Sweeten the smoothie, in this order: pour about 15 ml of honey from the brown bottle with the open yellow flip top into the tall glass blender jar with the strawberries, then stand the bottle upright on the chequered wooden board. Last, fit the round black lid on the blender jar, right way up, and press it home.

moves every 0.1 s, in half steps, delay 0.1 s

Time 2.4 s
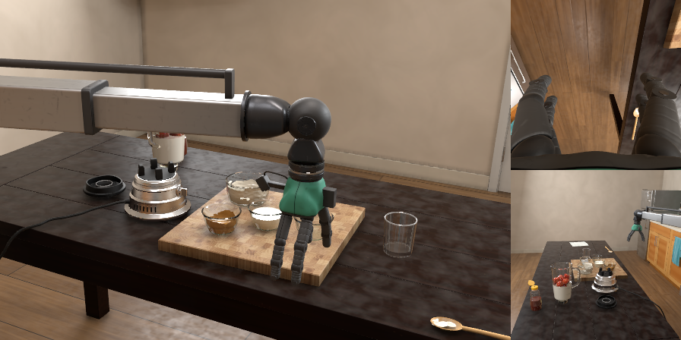C520 R522632497500600500544500590126t518426647i518574647m482574647r482426647e497571501

hold
R501500512
R504500527499500498500t500501500i500499500m500499500r500501500
R507500546498498497500t500503501i500495502m500495502r500505502
R510500561497498495500t500501500i500499500m500499500r500501500
R513500580496498493500t500502501i500496501m500496501r500504501
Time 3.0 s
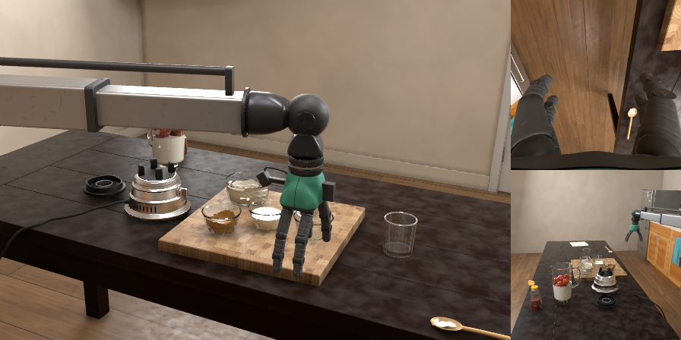C520 R523632504502600499544500590126t518428647i518571648m482571648r482429648e497571507

R509500595494498495500t500500499i500502499m500502499r500498499
R510498604493496493500t500502501i500498501m500498501r500502501
R511498609494496492500t500499499i500502499m500502499r500498499
R512498610496496491500t500502501i500497501m500497501r500503501
R514496606495496489500t500506501i500491502m500491502r500509502
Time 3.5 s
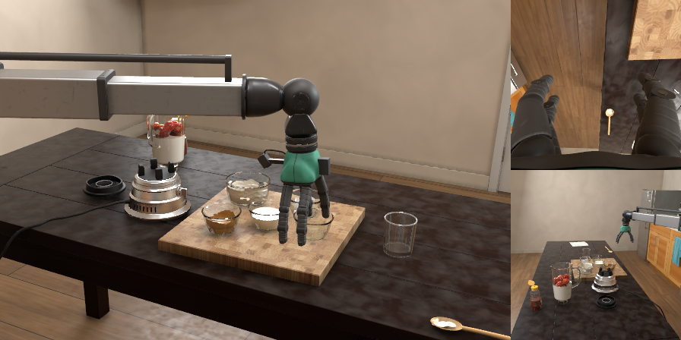C520 R526632532509599493541503591126t518429647i518571648m482571648r482429648e496571534

R508496604493496490500t500502500i500499500m500499500r500501500
R503496607494494492500t500504500i500495501m500495501r500505501
R506494609495494489500t500497499i500505498m500505498r500495498
R506494609495494489500
R503494607495494489500t500497499i500504498m500504498r500496498
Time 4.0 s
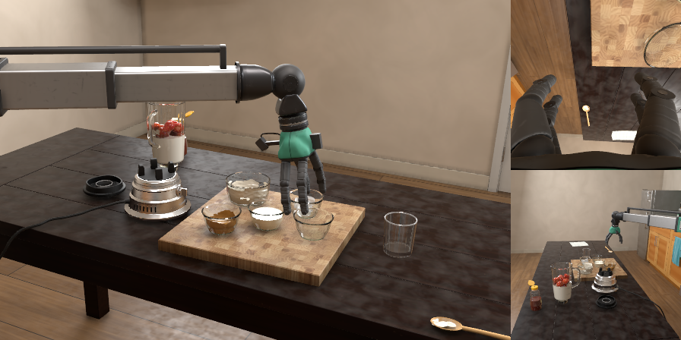C520 R528631562519597488537504593119t518432647i518567648m482567648r482433648e492571563

R500494607495494489500t500500499
R498492608495492489500
R498490608494492487500t500501500i500499500m500499500r500501500
R495490607494492487500
R491492608495492489500
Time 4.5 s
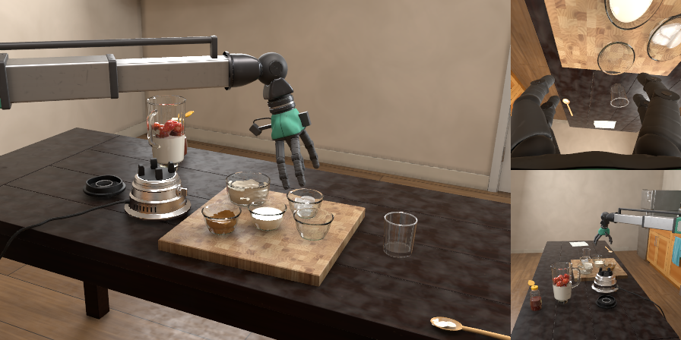C520 R528629589530594484532506595122t518431646i518569647m482569647r482431647e485571592

R488490607495492489500r500501500
R489488609495492486500
R487488608495492486500t500503501i500496501m500496501r500504501
R485486607495492486500t500507502i500489503m500489503r500510503
R482486609495490486500t500502501i500497501m500497501r500503501
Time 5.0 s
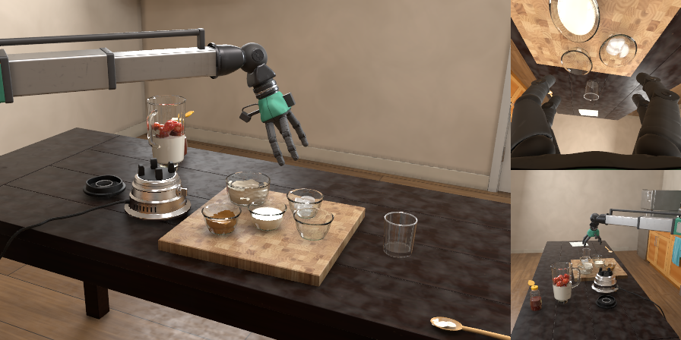C520 R524625623543588482524507597118t518433647i518567647m482567647r482434647e476571620

R478484609495490486500t500505500i500493501m500493501r500508501
R475484609495490486500t500498499i500502499m500502499r500498499
R470486610497490488500t500504500i500494500m500494500r500505500
R469484608498492487500t500497499i500505498m500505498r500494498
R467482607497492485500r500495498
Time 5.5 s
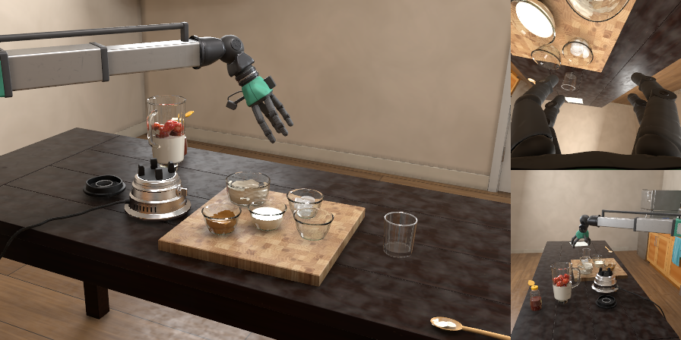C520 R517621653556581483517509598106t518438648i518560648m482560648r482440648e464571647

R463480610497490485500
R459482607498490487500t500500499i500502499m500502499r500498499
R457482607498490487500
R453482605498490487500t500501500i500499500m500499500r500501500
R446484602499492488500
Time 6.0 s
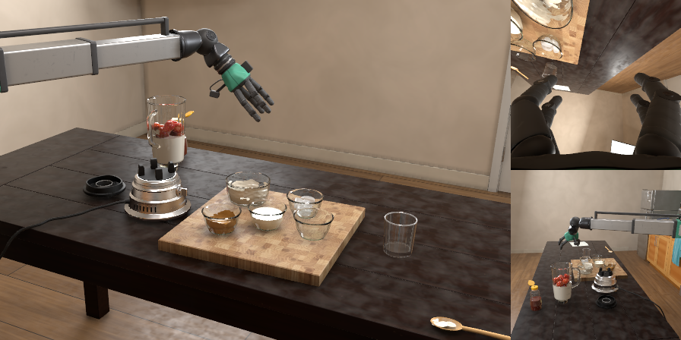C520 R508616681567573487510509599113t518436646i518565647m482565647r482435646e448571672

R443482601499492488500
R442482600499492488500
R439482599499492488500i500499500m500499500r500501500
R437480599501492487500t500503501i500495501m500495501r500505501
R433482597502492489500t500507501i500489502m500489502r500511502
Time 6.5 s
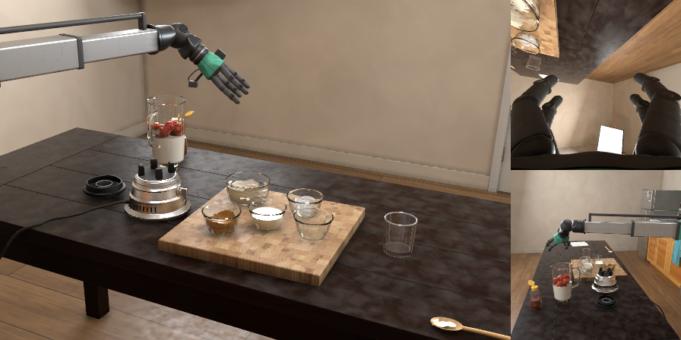C520 R490610712576564492503509600112t518436647i518564647m482564647r482436646e429571695

R427486595502492492500t500502501i500497501m500497501r500504501
R425486589502494492500t500498499i500502499m500502499r500498499
R424484588503494491500t500497499
R423484586503494491500
R418486582504496492500t500501500
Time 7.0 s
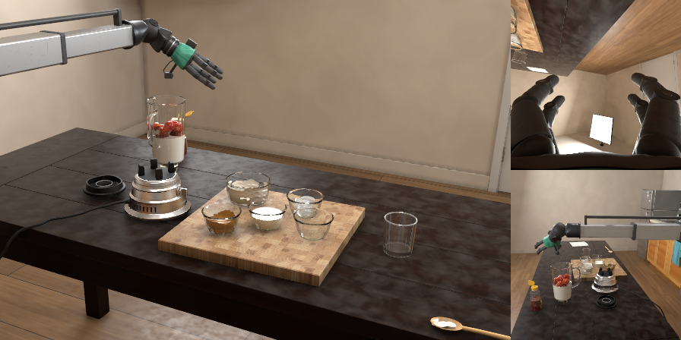C520 R469606738582557499497507600107t518438647i518561647m482561647r482439647e407571715

R414490583505496494500r500501500
R411490580505496494500r500501500
R409492572504498495500t500501500i500499500m500499500
R416490565504498495500
R426494555505498497500r500501500
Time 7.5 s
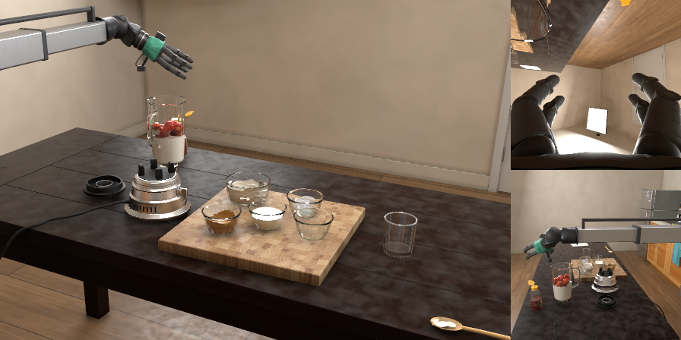C520 R444603759586552503494503600106t518439647i518561646m482561647r482439646e384571733

R440498540t500503500i500495501m500495501r500506501
R459496528503500498500t500501500i500499500m500499500r500501500
R475496517
R492500506
R498500501
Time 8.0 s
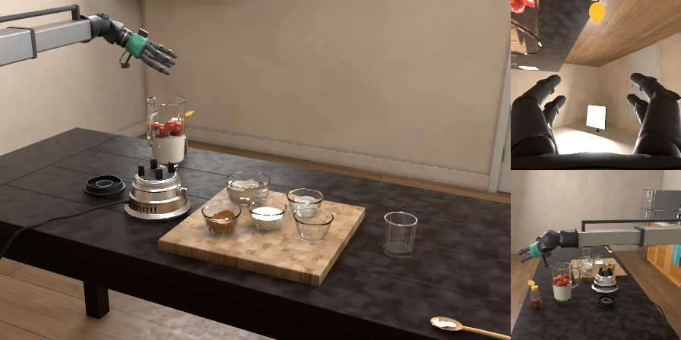C520 R431602768587550505494500600103t518440647i518559647m482559647r482441647e370571741

Rr500499500
R500502500
R500504500
R500510500
R500518500e500518500
R500528500e500526500
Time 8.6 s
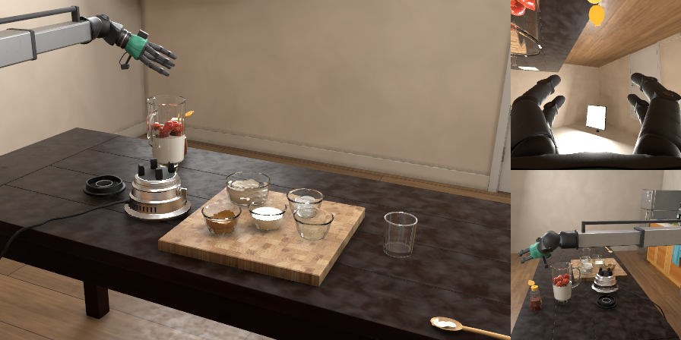C520 R431603768587550505494500600103t518440647i518560647m482560647r482440647e370572741

R500536500e500534500
R500544500e503540501
R500550500e503542501
R500558500e506544501
R500556500e506542501
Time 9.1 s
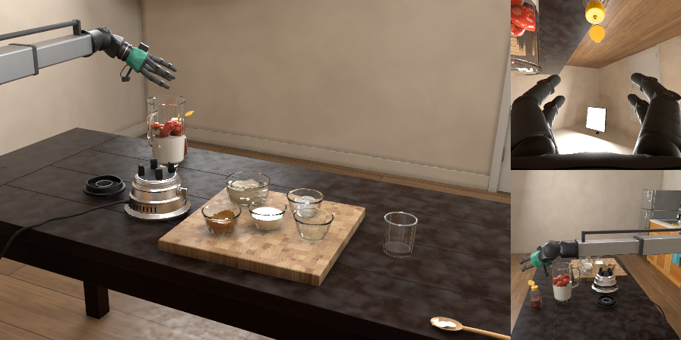C520 R431615768586551505494500600103t518440647i518560647m482560647r482440647e370582741

R501548502e503542501
R500548500e501542502
R500550500e500542500
R500548500e502542499
R500548500e500542500
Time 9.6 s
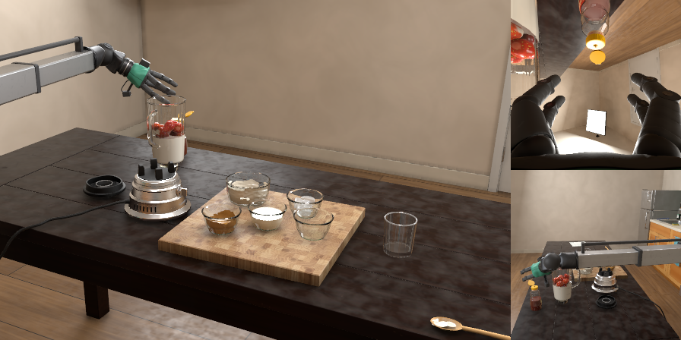C520 R431628768586552505494500600103t518440647i518560647m482560647r482440647e370595741

R500548500e500542500
R500548500e500542500
R500548500e500542500
R500552500e502542499
R500550500501500497500e502542499
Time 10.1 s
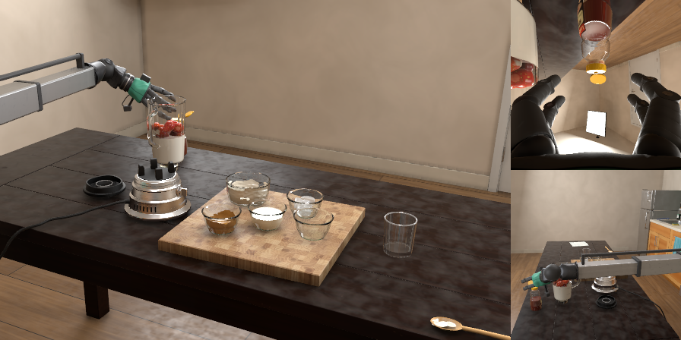C520 R431640768586551505494500600103t518440647i518560647m482560647r482440647e370607741

R500548500e500542500
R500548500e500542500
R500550500e500542500
R500548500e500542500
R500548500e500542500
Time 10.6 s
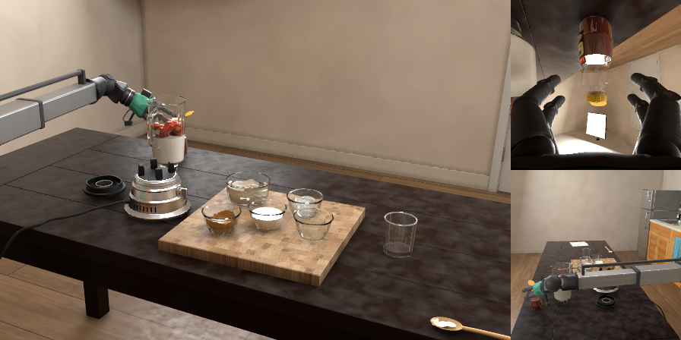C520 R431653768585552505494500600103t518440647i518560647m482560647r482440647e370620741

R500548500e500542500
R500548500e500542500
R500544500e500542500
R500538500e497542499
R500528500e497534499
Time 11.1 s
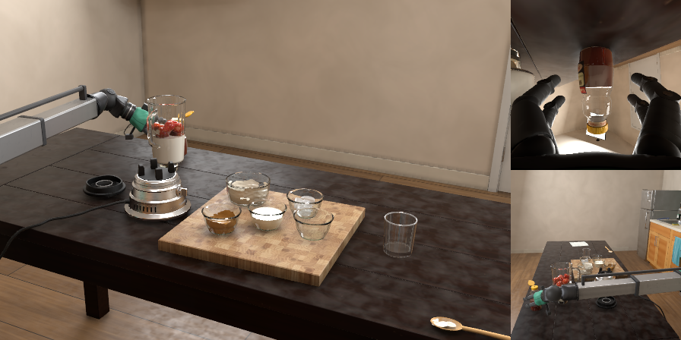C520 R431665768586551505494500600103t518440647i518560647m482560647r482440647e370632741

R500516500e498518501
R500506500e500506500
hold
hold
R507500500t500503500i500497500m500497500r500504500
R514500503t500512500i500488500m500488500r500512500
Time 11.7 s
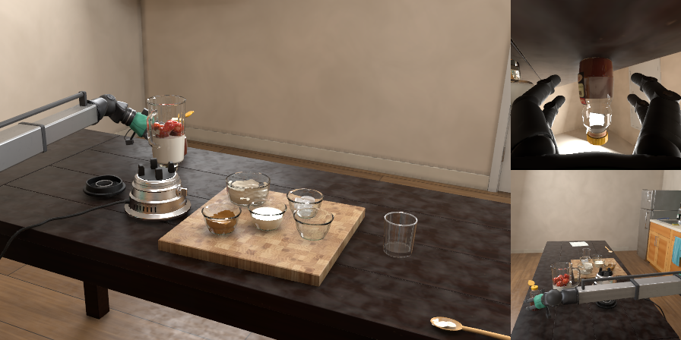C520 R431668768586550505494500600103t518440647i518560647m482560647r482440647e370637741

R518500505i500488500m500488500r500512500
R517500503t500508500i500488500m500488500r500512500
R513500501t500504500i500495500m500495500r500505500
Rt500503500i500495500m500495500r500505500
R500500500t500505500i500495500m500495500r500505500
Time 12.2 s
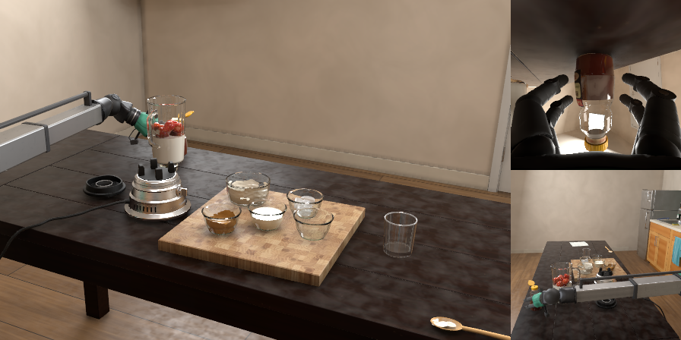C520 R435668769586550505494500600077t518452647i518546647m482546647r482454646e374637742

Rt500498500i500495500m500495500r500505500
Rt500507499i500483498m500483498r500517498
Rt500503500i500495500m500495500r500505500
Rt500505499i500495500m500495500r500505500
Rt500505500i500501501m500496501r500499501
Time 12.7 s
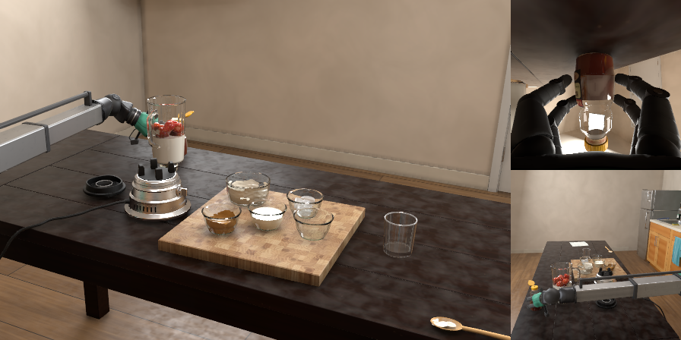C520 R435668769586550505494500600060t518459646i518535646m482533646r482466646e374637742

Rm500495500
Rt500505500m500495500
Rt500501500m500501500
Rt500509499i500486497m500486497r500514497
Rt500518496i500473493m500473492r500527493
Rt500525493i500465488m500465486r500535488
Rm500466487
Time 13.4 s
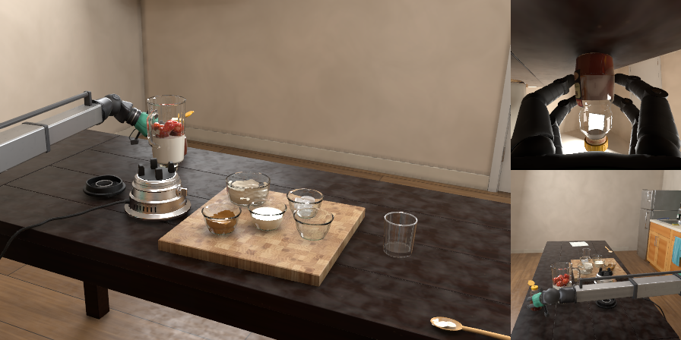C520 R435668769586550505494500600053t518464646i518533646m482529646r482467646e374637742

Rm500467487
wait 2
R500498500
R500488500e500488500
R500474500e500474500
R500458500e500462500
R498450501e497458499
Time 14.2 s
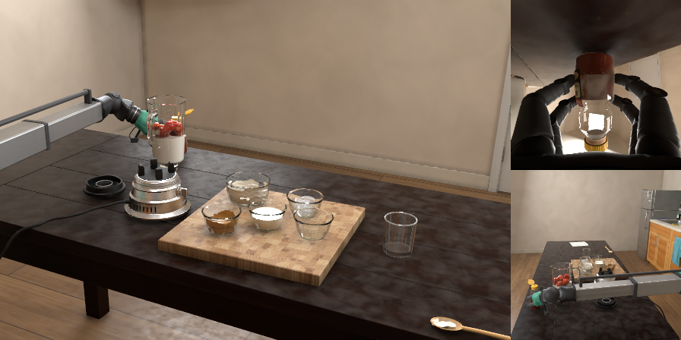C520 R436665769586550505494500600051t519465646i518533646m482529646r482468646e374634742

R497442499e494456499
R499444498e494458499
R500450500e500458500
R500450500e500458500
R500448500e500458500
